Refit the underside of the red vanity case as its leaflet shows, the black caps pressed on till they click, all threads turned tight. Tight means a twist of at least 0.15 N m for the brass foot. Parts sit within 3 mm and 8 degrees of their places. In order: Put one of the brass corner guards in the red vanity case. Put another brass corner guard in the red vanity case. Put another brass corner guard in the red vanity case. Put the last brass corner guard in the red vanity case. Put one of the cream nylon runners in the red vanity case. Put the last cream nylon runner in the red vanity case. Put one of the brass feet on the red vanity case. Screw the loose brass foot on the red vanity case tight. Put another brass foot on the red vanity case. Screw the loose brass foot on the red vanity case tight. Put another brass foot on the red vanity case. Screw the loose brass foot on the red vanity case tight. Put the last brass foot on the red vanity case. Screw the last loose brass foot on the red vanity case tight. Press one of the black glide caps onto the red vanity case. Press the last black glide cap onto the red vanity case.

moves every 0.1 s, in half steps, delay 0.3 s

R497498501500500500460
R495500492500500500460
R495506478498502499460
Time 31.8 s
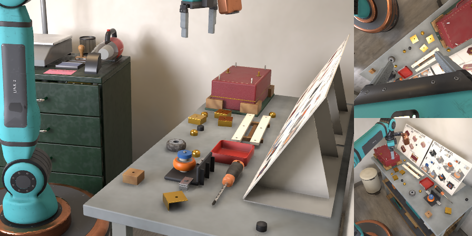C519 R521558617500600500570500571110

R491516457498504496474
R487524436496508495500
R484536411494510491500
R483548385492512490500
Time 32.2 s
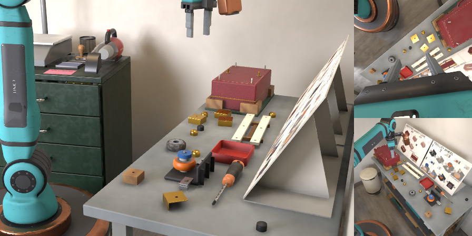C519 R521559614500600499571500571056

R480556366490514489500
R479560354490514489500
R476562350490516489500
R477562348489516487500
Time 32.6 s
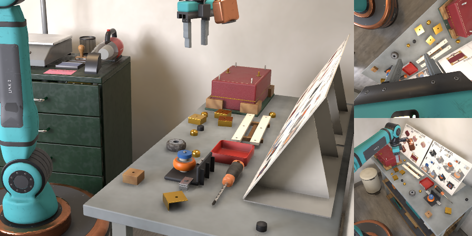C519 R519566598505600496575499566056

R477562348489516487500
R477562348489516487500
R477564348489516487500
R477562348489516487500
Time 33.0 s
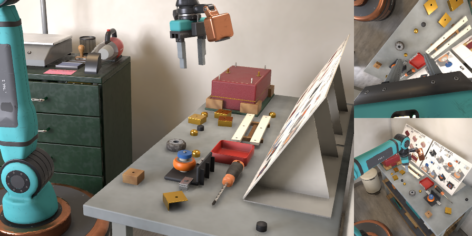C519 R515576574510599491580497559056

R476562347489516487500
R476562347489516487500
R478564347491514488500
R478562347491514488500
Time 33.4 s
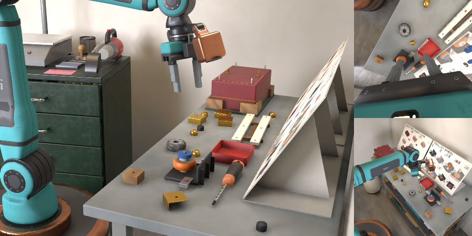C519 R512588547517597485586493551056

R478564347491514488500
R477562348490516485500
R477562348490516485500
R479562349490516485500
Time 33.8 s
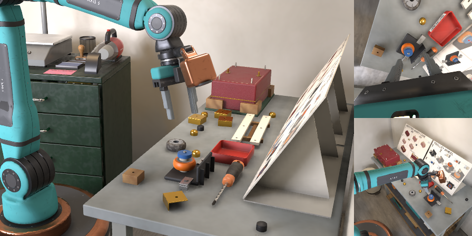C519 R509598522522595480589489545056

R478558358492514486500
R482552372494512487500
R484540399495510490500
R489528430495508492500
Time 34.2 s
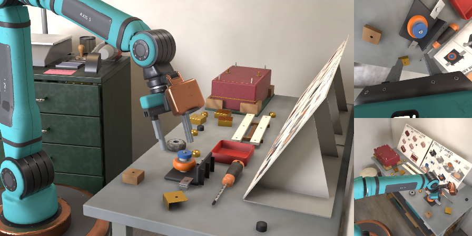C519 R506608499528592474591483538056

R492516455
R495510469498504496500
R496508479
R498504487498502499500
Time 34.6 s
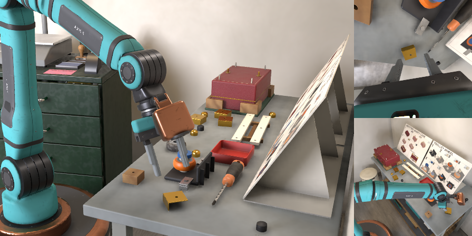C519 R504613487531591471592480535056

hold
hold
hold
hold
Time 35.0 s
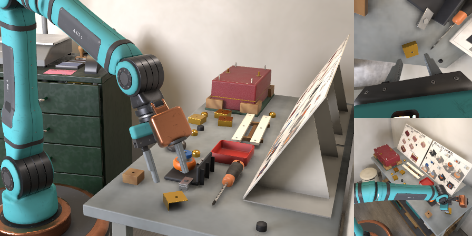C519 R504614485531590470592480534056

hold
hold
R498496503
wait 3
R500500500502500501500
R501508498510500511500
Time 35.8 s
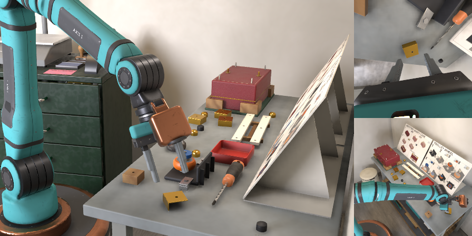C519 R504614485531590470592480534056

R503518495522500522500
R508532491535500535500
R509542489543500545500
R508548491542500542500
R506546494535500535500
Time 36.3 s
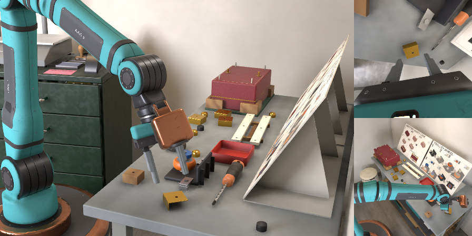C519 R504616485525594476593484533056

R502532497522500522500
R500516500
hold
hold
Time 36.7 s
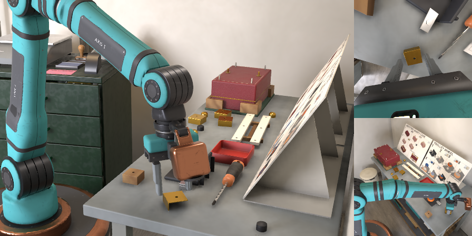C519 R506624483502600499595499531056

hold
R500498500500500500460
R500498500500500500460
R499498502500500500460
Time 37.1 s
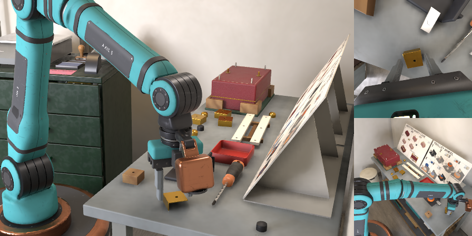C519 R506625483500600500595500531056

R499498502500500500490
R499498502500500500490
R499498502500500500490
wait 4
R497470505
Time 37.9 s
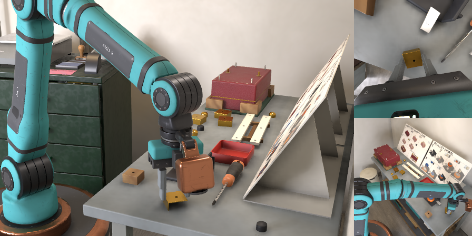C519 R506625483500600500595500531044

R494442513
R487408537
R479390565
R480388595500498500500
R484394619500494500500
R499418637500488500500
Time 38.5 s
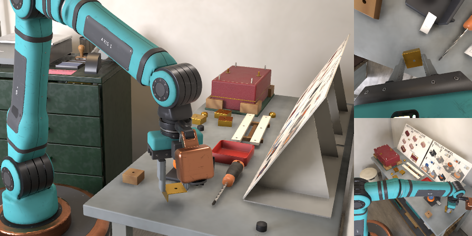C519 R505616486500600500595500531044

R512438650500482500500
R526462658500478500500
R533476662503476499500
R539486664503474499500
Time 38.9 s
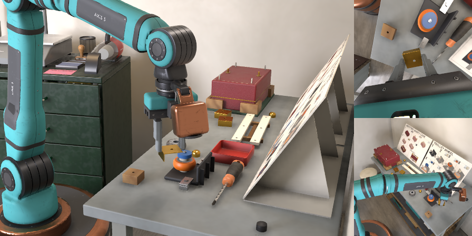C519 R503600504500600499594500534044

R540488665503474499500
R540490665503474499500
R540490665501474498500
R541490663501474498500
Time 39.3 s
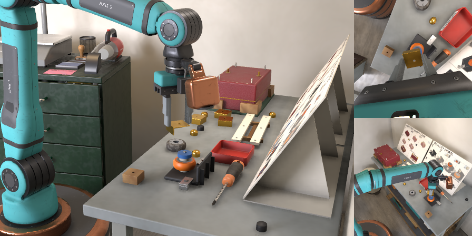C519 R508596530500600499589500546044

R541490663502472501500
R540490665502472501500
R540490665503474499500
R540490665503474499500
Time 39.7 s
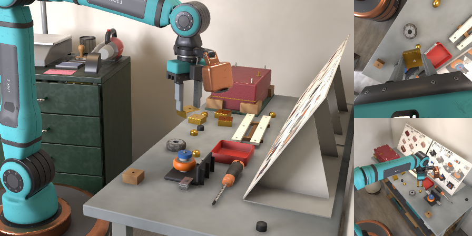C519 R516595559500600499580501560044

R540490665503474499500
R540490665503474499500
R540490665503474499500
R540492665503474499500
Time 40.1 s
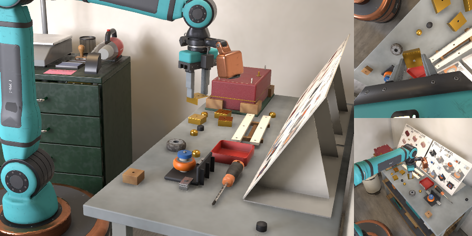C519 R522594582500600499571501570044

R541492663503472499500
R541490663501472498500
R540490665500472500500
R540490665502474501500
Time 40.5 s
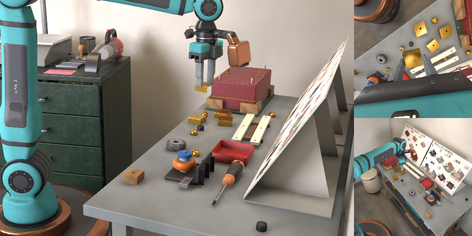C519 R528592608500600499561501580044

R539492664502474501500
R538500654503476499500
R534508640503478499500
R523526601503484499500
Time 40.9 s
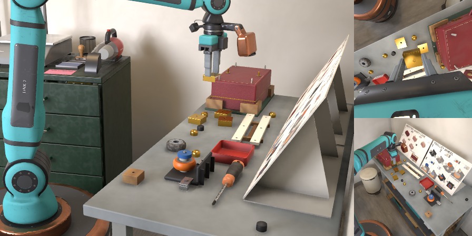C519 R535591634500600499548501588044

R513538559
R505534526
hold
hold
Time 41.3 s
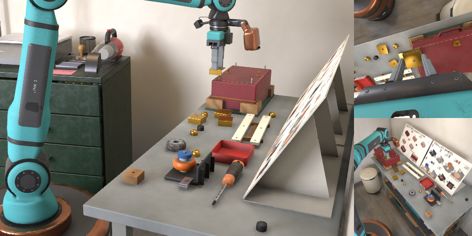C519 R540593654500600500537500593044

hold
hold
R498498499
R498502499
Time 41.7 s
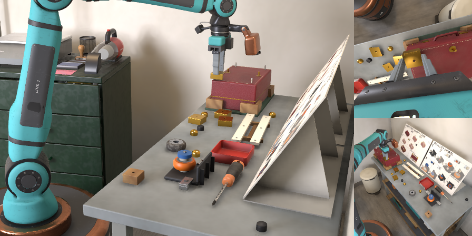C519 R541597656500600500537500593044

R498506499498500499500
R498508499
R498510499
R496510500
R496510500
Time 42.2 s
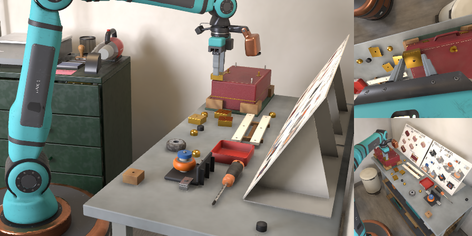C519 R541598656500600500537500593044

R497508501
R498508499
R498510499
R498510499
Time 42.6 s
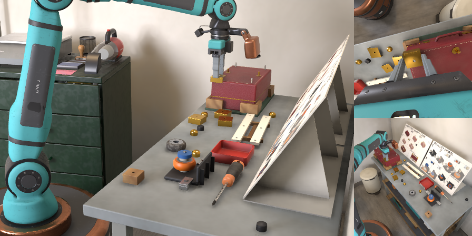C519 R541600656500600500537500593044

hold
hold
hold
hold
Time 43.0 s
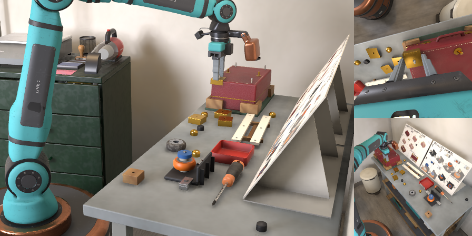C519 R541602656500600500537500593044

hold
hold
R496496500
hold
hold
R496498500500500500513
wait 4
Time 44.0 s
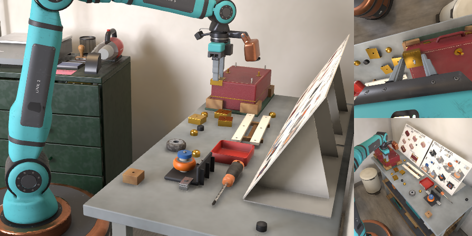C519 R541602656500600500537500593057

hold
R497468498499510497500
R495444492501524494500
R483436474504552486500
R472452450507580481500
R457490427512602477500
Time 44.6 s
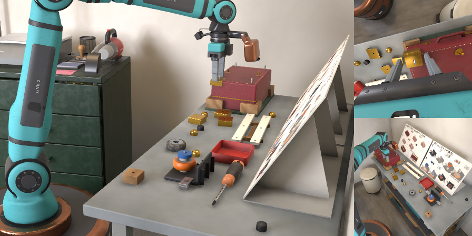C519 R541601656500600500539500592057

R450524413516612474500
R445550406521614473500
R442562402524614475500
R441566401529614475500
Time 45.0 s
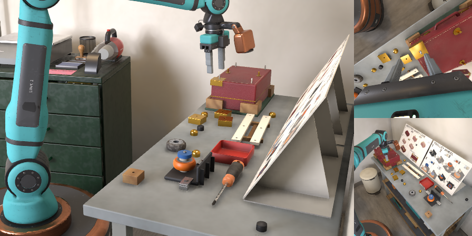C519 R535595646513599502579489561057

R442564402533612476500
R447560410534602479500
R452550422532588482500
R464538440524566487500
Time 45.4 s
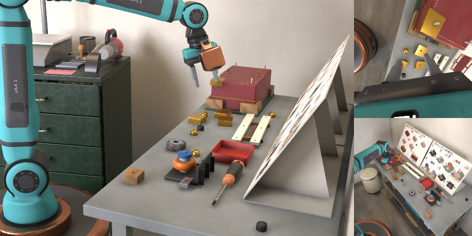C519 R527606630528596504596472500057

R474526458518546490500
R484514476510526495500
hold
hold
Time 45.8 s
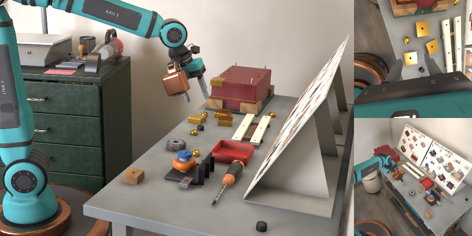C519 R521613620538592505585467458057

hold
hold
R502508501499500513500
R503520502497500528500
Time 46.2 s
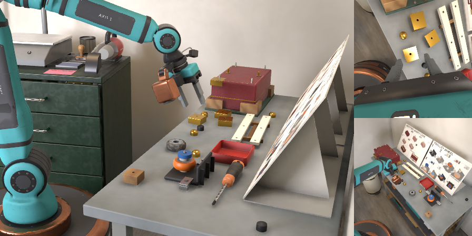C519 R520614618540592505581467451057

R510534503494500548500
R512542503493500559500
R510546503492500556500
R506546501494500545500
R502532501
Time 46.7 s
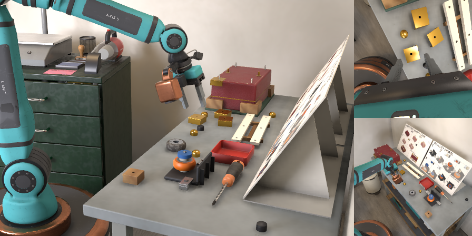C519 R521619618520598502586483451057

R498516499499498513500
R497504501
hold
hold
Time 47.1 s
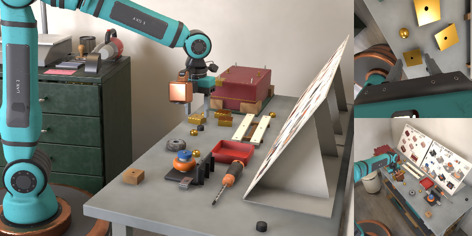C519 R522625618501600500587499451057

hold
R498496499500500500460
R498496499500500500460
R498496499500500500460
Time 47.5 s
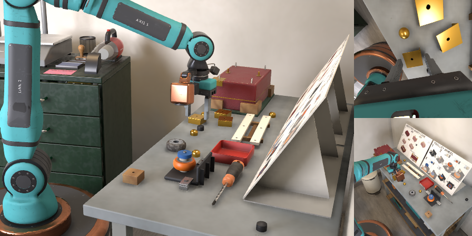C519 R522625618500600500588500452057

R497498501500500500490
R497498501500500500490
R497498501500500500490
hold
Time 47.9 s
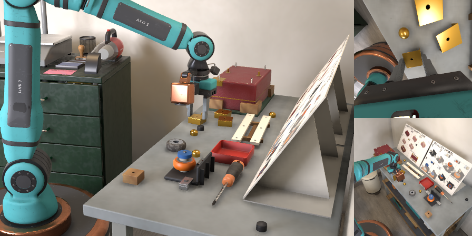C519 R522625618500600500588500452044

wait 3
R497468501500496500500
R499436502500488500500
R505392508500476500500
R511366516500466500500
R529352534500454500500
R544356555500444500500
R566378580500434500500
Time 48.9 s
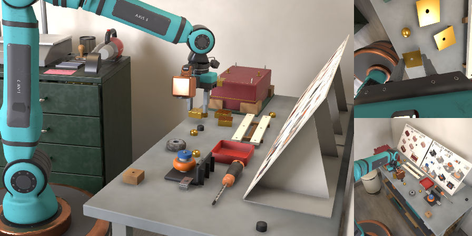C519 R523612619500600500592500461044

R584406600500428500500
R598440616502426501500
R607466624503426499500
R610486627503428499500
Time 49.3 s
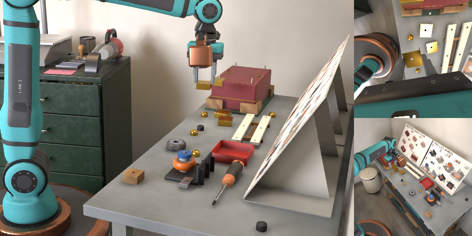C519 R532592630500600499600500494044

R611498630501430498500
R611504633501432498500
R611506633501432498500
R612508631503432499500
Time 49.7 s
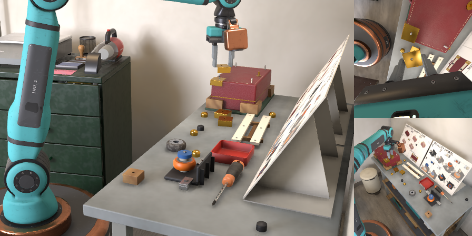C519 R547588647499600499596501529044

R612508631503432499500
R612508631503432499500
R611508630501432498500
R604514622500436500500
